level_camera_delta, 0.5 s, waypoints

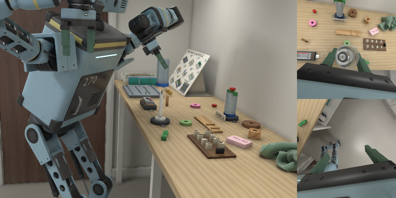R -208 102 977, 0 100 0, -42 0 -91, 110. L 81 190 1405, 58 82 3, 6 0 -100, 58. Base. Camera 461, 1 24 97, 100 -5 0

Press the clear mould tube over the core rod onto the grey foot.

R500500500 L500524500500500500490 B500500500
